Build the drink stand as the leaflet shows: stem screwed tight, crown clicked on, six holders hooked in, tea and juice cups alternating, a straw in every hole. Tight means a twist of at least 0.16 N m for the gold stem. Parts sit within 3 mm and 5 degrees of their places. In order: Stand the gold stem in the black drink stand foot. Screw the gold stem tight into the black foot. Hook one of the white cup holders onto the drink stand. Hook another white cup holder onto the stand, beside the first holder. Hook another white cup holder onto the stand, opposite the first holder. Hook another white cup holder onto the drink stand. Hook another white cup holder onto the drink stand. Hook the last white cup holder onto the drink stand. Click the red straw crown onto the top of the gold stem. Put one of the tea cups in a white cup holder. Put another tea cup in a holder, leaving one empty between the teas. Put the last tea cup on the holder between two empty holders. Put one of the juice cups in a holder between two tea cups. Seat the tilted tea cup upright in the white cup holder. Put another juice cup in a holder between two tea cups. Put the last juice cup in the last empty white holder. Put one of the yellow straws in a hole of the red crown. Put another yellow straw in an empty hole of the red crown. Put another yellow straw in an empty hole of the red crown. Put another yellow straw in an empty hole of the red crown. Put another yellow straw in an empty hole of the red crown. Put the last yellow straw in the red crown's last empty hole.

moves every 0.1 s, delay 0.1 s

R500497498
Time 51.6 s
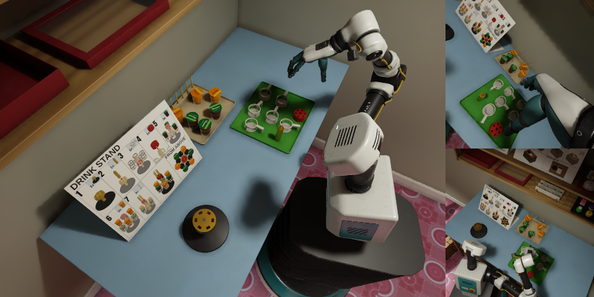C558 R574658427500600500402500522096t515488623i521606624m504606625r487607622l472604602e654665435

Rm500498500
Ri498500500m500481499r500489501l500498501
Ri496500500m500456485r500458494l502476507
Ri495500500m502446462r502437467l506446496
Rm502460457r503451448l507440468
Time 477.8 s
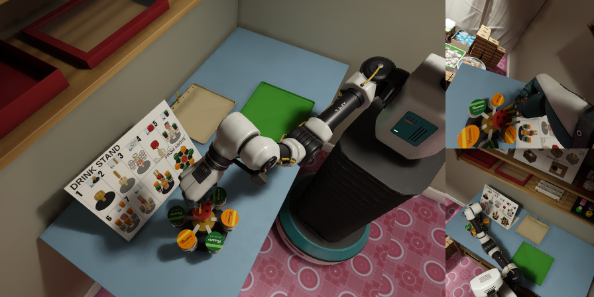C558 R484656308493600494421491440000t516539625i517555626m506544566r490542559l478540554e558662355

hold
hold
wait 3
R501499501
hold
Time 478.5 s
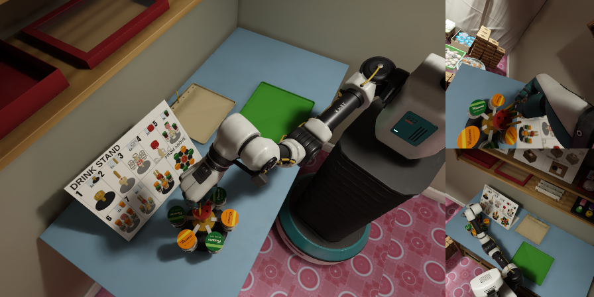C558 R484657308492599494421490440000t516539625i517555626m506544566r490542559l478540554e558663355

hold
hold
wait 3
R500498501500500499500
R498498503498500496500
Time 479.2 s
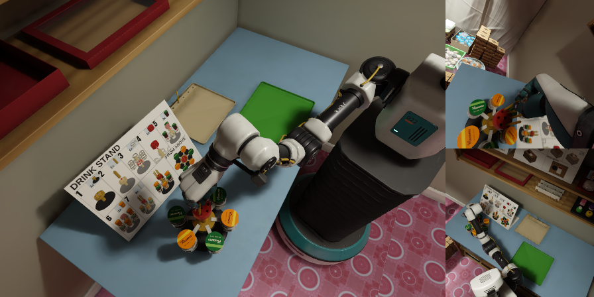C558 R483657308492599494421490440000t516539625i517555626m506544566r490542559l478540554e558663356

R496498505497500493500
R497500505
R500503502499500497500
R502505500
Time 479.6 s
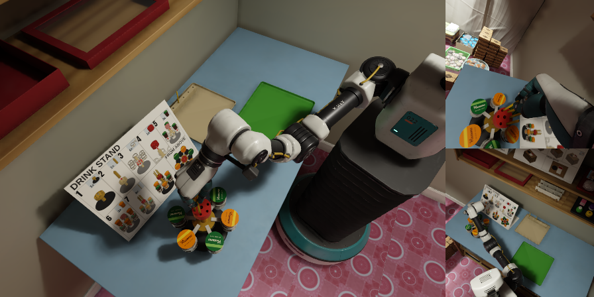C558 R482657310499600491420494440000t516539625i517555626m506544566r490542559l478540554e556660358

R502504500
R502503500500500501500
R502504500
R503505499
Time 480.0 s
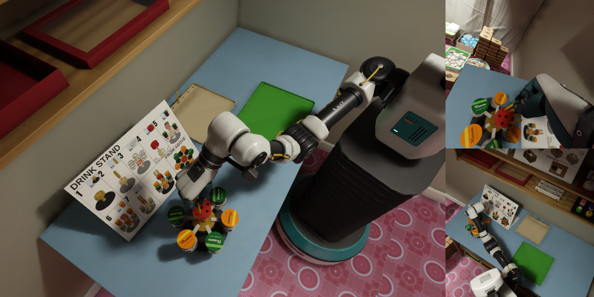C558 R482660310499600491420494440000t516539625i517555626m506544566r490542559l478540554e556662358

R503504498
R503503498
R503503498
R503504498
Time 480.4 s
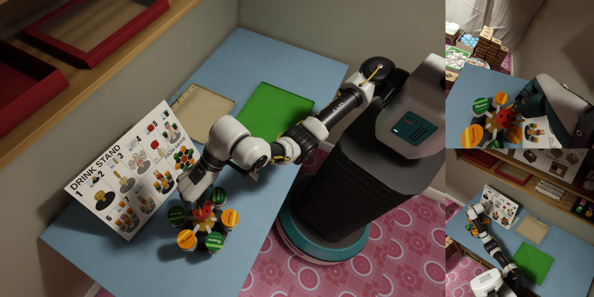C558 R482662309499600491420494440000t516539625i517555626m506544566r490542559l478540554e557664358

R503504499
R503504500
R502503500
hold
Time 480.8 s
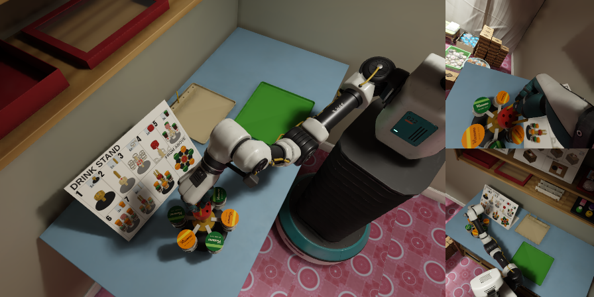C558 R483665309499600491420494440000t516539625i517555626m506544566r490542559l478540554e557666358

hold
R501499501
hold
R500498503
R500498503
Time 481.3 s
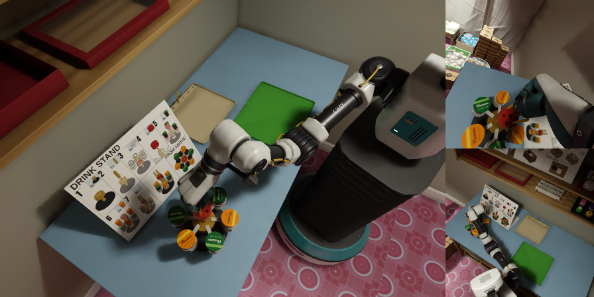C558 R483665309499600491420494440000t516539624i517555626m506544566r490542559l478540554e557667359

R500498502
R501498501
hold
hold
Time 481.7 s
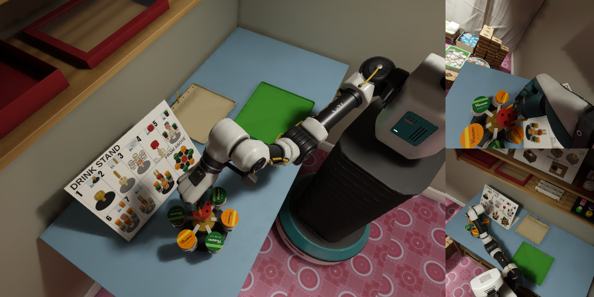C558 R482665310499600491420494440000t516539625i517555626m506544566r490542559l478540554e557666359

hold
Rt500498500i500501500
hold
hold
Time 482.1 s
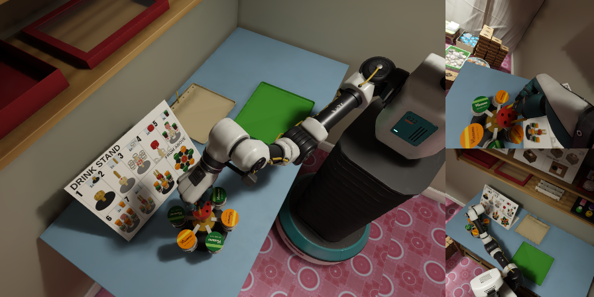C558 R482665310499600491420494440000t515537625i517556626m506544566r490542559l478540554e557666359

Ri500501500
Rt501501499
Rt501501500
hold
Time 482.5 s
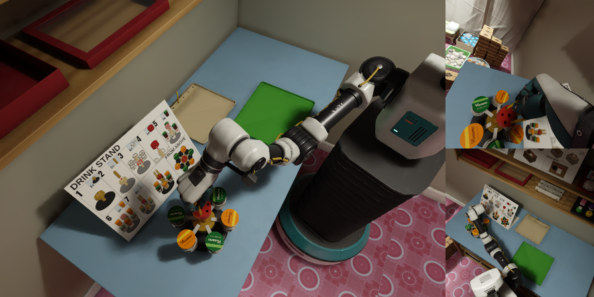C558 R482665310499600491420494440000t516537624i517557626m506544567r490542559l478540554e557666359

hold
hold
R501487500t499494500i499505500m500498505r500497504l501498504
R501476503499500501500
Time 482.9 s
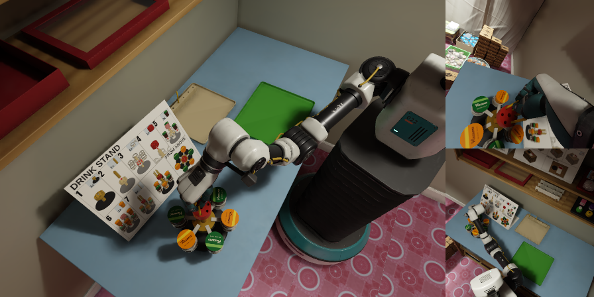C558 R482665310499600491420494440000t516537625i517557626m506544567r490542559l478540554e557666359

R498472514500501502500r500498504
R494479528502503503500m500500502r500500502l500500502
R490492541504504504500m500501502r500500502
R487505549504505505500
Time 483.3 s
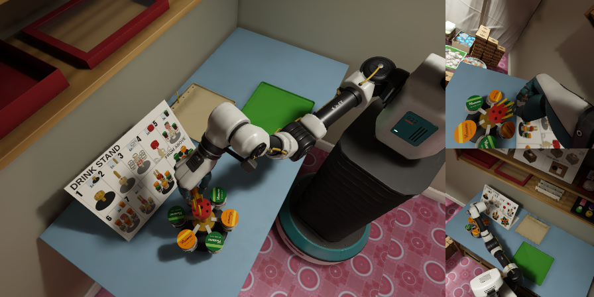C558 R480656317496600492419492442005t515532625i516562626m507542572r490539564l479538558e554663361

R486513553505505505500r500501501l500501501
R486512554505505505500m500501501r500501501
R487509553505504504500
R488507554506504504500
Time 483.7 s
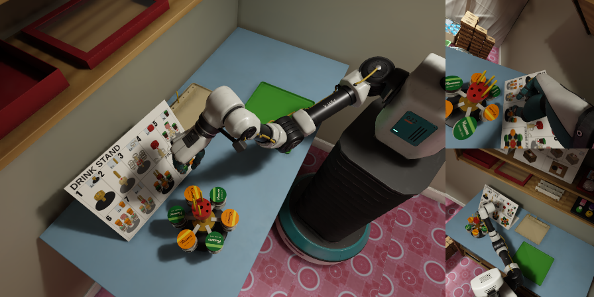C558 R473661338489599499416490447006t515532625i516562626m507543574r490540566l479539559e550670373

R488504555506503504500
R488502555506503503500
R487500556506502503500
R488498555506501503500
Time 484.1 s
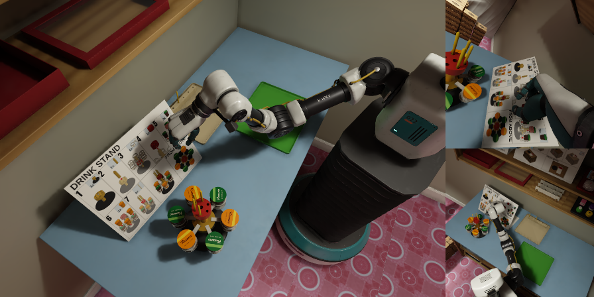C558 R468663360484598507414490450006t515532625i516562626m507544574r490540566l479539559e546675389

R489496556506501504500
R489494555506501504500
R489493555507500504500
R489493555506500503500
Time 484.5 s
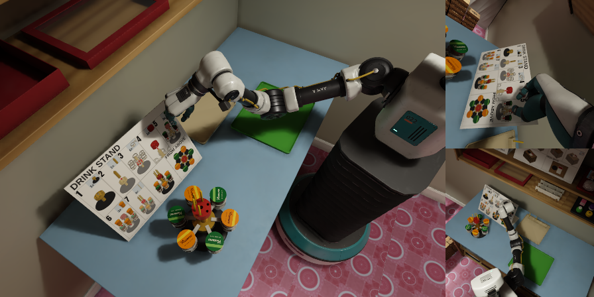C558 R462663383479597516414490450006t515532625i516562626m507544574r490540566l479539559e544674408

R489493555506500504500
R489495555506500504500
R488499555506500504500
R487504554506500503500
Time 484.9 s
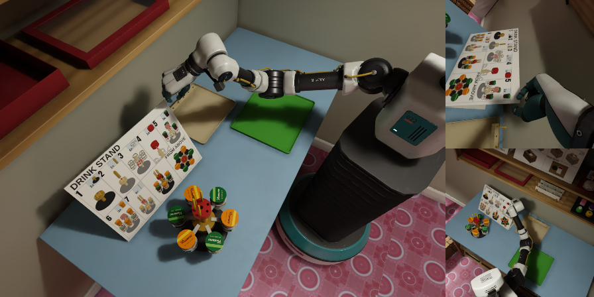C558 R457661406475594524415490449006t515532625i516562626m507544574r490540566l479539559e545669428

R485514551505499503500
R483523546505498504500
R482533539504498503500
R482540530503497503500
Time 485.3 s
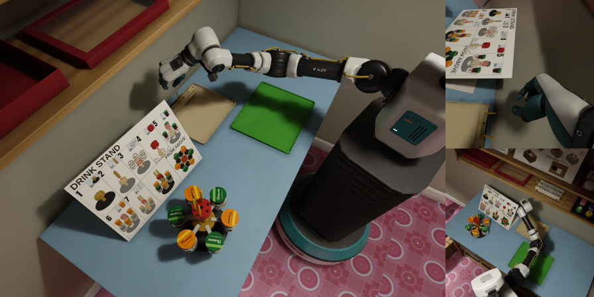C558 R450668426470591530416490447006t515531625i516562626m507544574r490540566l479539559e551662448

R482547522502497502500
R482550518502497502500
R483549514502497501500
R485545512502497501500
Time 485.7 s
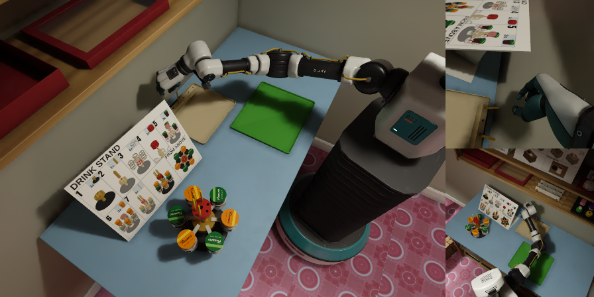C558 R442687435467589532418490443006t515531625i516562626m507544574r490540566l479539559e553664451

R489538509501497501500
R492529508501498502500
R496519506
R498511503501499501500
